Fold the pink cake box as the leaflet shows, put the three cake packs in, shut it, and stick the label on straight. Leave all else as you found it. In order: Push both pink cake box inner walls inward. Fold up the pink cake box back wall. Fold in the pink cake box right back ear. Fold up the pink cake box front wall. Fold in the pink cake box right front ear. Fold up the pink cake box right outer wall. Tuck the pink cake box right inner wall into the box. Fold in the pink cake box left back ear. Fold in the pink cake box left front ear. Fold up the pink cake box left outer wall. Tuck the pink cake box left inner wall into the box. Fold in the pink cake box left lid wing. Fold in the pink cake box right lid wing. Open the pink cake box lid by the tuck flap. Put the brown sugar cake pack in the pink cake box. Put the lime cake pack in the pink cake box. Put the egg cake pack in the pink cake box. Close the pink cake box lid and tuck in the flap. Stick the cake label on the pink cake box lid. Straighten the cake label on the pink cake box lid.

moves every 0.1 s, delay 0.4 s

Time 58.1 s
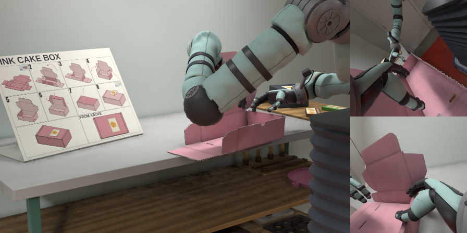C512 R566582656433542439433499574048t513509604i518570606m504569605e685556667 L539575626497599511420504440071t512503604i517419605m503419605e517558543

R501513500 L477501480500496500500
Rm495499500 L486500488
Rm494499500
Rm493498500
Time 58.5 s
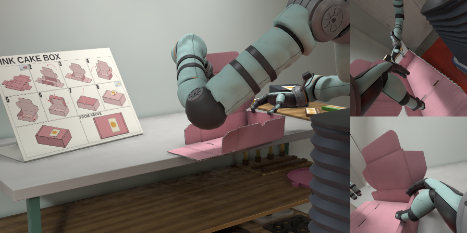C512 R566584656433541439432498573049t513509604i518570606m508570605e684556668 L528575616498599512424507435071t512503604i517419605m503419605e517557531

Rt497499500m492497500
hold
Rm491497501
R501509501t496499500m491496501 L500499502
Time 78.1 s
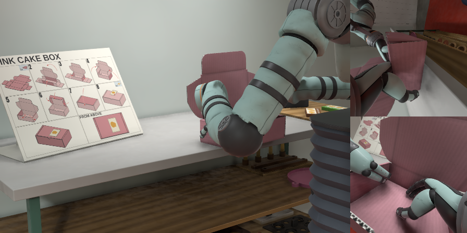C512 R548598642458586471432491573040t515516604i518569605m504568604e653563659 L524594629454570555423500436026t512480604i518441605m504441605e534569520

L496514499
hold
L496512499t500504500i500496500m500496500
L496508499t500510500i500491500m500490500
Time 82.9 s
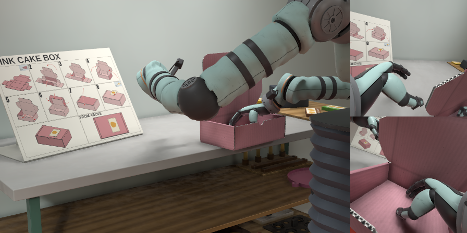C512 R548598642458586471432491573041t515515604i518569605m504568604e653562659 L502572640563557553564500423061t512497604i518424605m504424605e514552530

L507499492
L513500485500501500500
L517500481
L518500482t500495500i500503500m500503500
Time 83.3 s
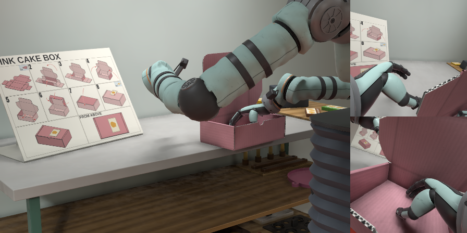C512 R548598642458586471432491573041t515515604i518569605m504568604e653562659 L504572642562557553565500424061t512497604i518424605m504424605e514552531

L520501487t500491500i500508500m500509500
L523502493t501488500i500512500m500512500
L522501499t501489500i500512500m500512500
L520499504t502491501i500512500m500511501
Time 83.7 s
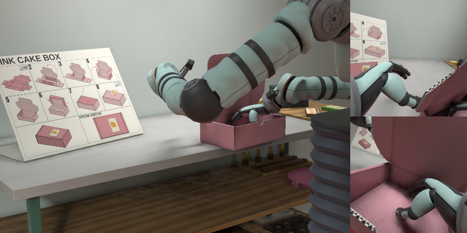C512 R548598642458586471432491573041t515515604i518569605m504568604e653562659 L509573636563557553564500423059t512495604i518424605m504424605e515552524

L516499505t502493501i500512500m500511500
L512499506t502493501i500512500m500512500
L509498506t502501500i500502500m500501500
L508498506t502495499i500504499m500502500
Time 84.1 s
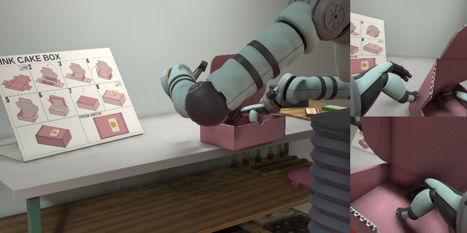C512 R548598641458586472432491573041t515515604i518569605m504568604e653562659 L516573632563557553564501423036t511482604i518433605m504433605e517553519

L508498506t503492498i499506498m500502499
L508498506t503491498i499507498
L507499505t503492498i500507498m500505499
L507499505t503493498i500507498m500505499
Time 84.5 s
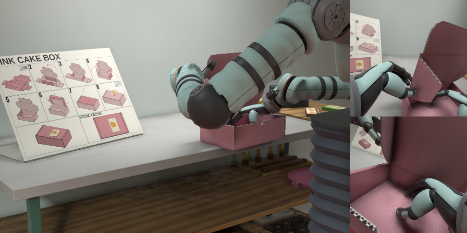C512 R548598641458586471432491573041t515515604i518569605m504568604e653562659 L522573634563557553564500423014t511473604i518446606m504447605e518554520

L507498506500501500500
L506498506
L506499506
L505499505
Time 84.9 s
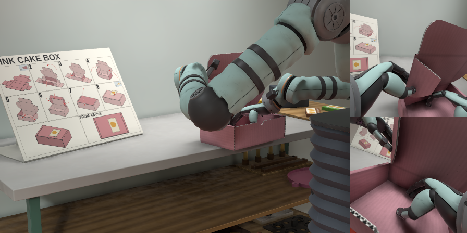C512 R548598641458586472432491573041t515515604i518569605m504568604e653562659 L524573636563557553564500423011t510470603i517447605m504446605e519556522

L504499505i500505499m500503499
L504499505t502496499
L504499505m500503499
L503499505t501495499
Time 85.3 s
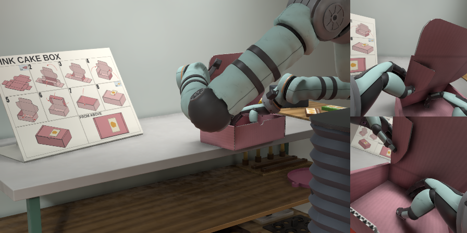C512 R548598641458586472432491573041t515515604i518569605m504568604e653563659 L526573638563557552564500423005t511467603i517450604m504448605e519557524

L503499505
L503499505
Li500504499
Lt502494498
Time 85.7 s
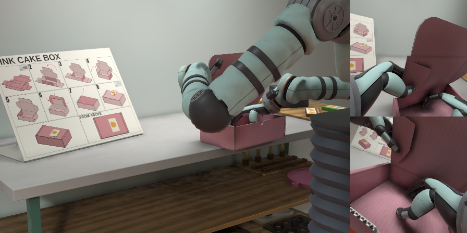C512 R548598641458586472432491573041t515515604i518569605m504568604e653562659 L527572639563557552564500423003t511467603i518451604m504450605e519558525

Lm500502499
hold
Lt502495499m500502500
L502499500t501499500i500501500m500501500
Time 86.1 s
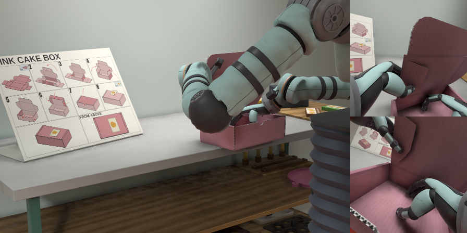C512 R548598641458586472432491573041t515515604i518569605m504568604e653562659 L528572640563557552564500423003t511467603i518451605m504450604e519558526

L502498498t500501500i500499500m500499500
L502498496t500502500i500499500m500499500
L500497494t500502500i500498500m500498500
L496497491t500502499i500499499m500499499e500498492
L491497488t501506500i500496499m500496499
L488497487t502514500i500489499m500490499
R501504500t497494500i500501500 L487496484t503521500i499483499m500486499
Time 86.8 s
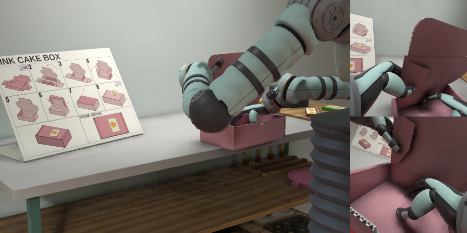C512 R548598641458586471432491573041t515515604i518569605m504568604e653563659 L528572639563557552564500423008t510469603i518449605m503448605e519558525

R503499499t497493500i500502500m499503501 L485496473499499501500t503516500i499483499m500485499
R506491499499501501500t497489500i500505500m499506501 L486496463499499502500t501507500i500494500m500494500
R512472499498502503500t498489500i500507500m499507500 L502497460499500504500t500501501i500501501m500500501
R519456499497502504500m500506500e514493511 L521501462498501507500t500501501i500502501m500501501e516491464
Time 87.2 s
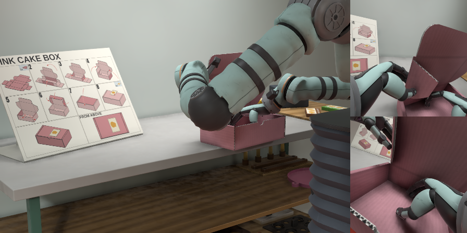C512 R548598641458586471432491573041t515515604i518569605m504568604e653563659 L525571635563557552563500423017t510474603i518444605m503443605e518555520

R526455506495502504500e521489516 L531504470497501508500e520501473
R530461513494502505500e529488517 L534505482496500508500
R535472522493501505500 L534505498496500508500
R539482531491500505500 L532504511495500508500
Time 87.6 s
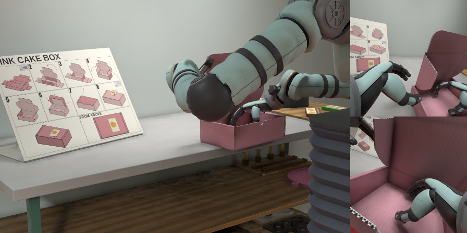C512 R550593641456585471434491574054t513506604i518573605m503573605e656563660 L520570620561560552564501424047t513490604i518430605m503430605e519547506

R540488535491499506500 L531503519495500508500
R539492536491499506500 L530502523495499508500
R536494538491499505500 L528503526495499508500
R529494541492500505500 L525506527495500507500
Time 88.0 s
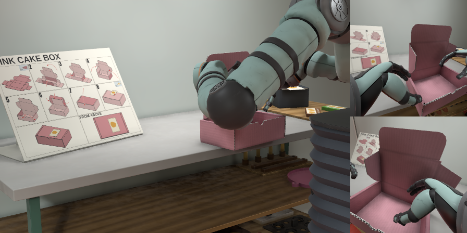C512 R563576646449579465436493577061t513503604i518576605m503577605e670558667 L533573611552570549564506423048t513491605i517430605m503430605e528551499

R507496543493500505500e511468514 L516511528496500506500
R485497544495500505500 L506515528497500505500
R472498542496500504500 L499518526497500503500
R466499537497500503500 L495518523498500502500
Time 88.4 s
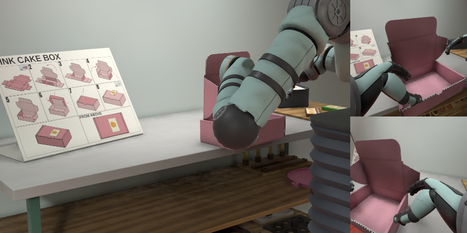C512 R579572662443569455436498577061t513503604i518576605m503577605e693547672 L546576621542579544564508424048t513491605i517430605m503430605e531565514

R467499528499500502500 L495518519499500502500
R471499517499501502500 L497519514499499502500
R476500502 L499520507
R481501489 L500520501
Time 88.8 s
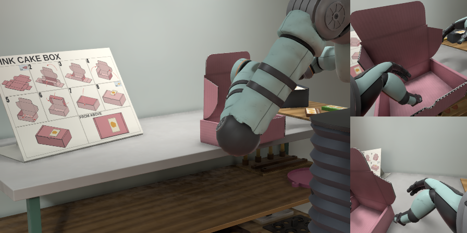C512 R576571682439560448436500577061t513503604i518576605m503577605e690535679 L550583634536585539563508423048t513491605i517430605m503430605e533572529

R483500484 L500520499
R485500485 L500519499
R491500490 L500511499
hold
